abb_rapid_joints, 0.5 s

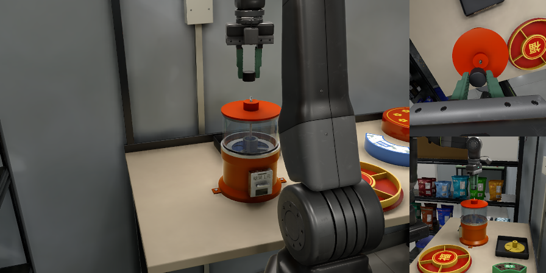R joints 52 23 72 0 85 -165, 301 -417 1126, 0 0 -100, -92 -39 0, 31. Torso joints 437. Camera 35 536 1364, 35 -86 -38, -93 -37 -3
MoveAbsJ [52.0,23.0,72.2,0.0,85.0,-164.9], vmax, fine, tool0;
g_MoveTo 30.6;
Set_torso [436.7];

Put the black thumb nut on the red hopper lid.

MoveAbsJ [53.3,25.1,75.7,0.1,79.0,-167.7], vmax, fine, tool0;
g_MoveTo 0.3;
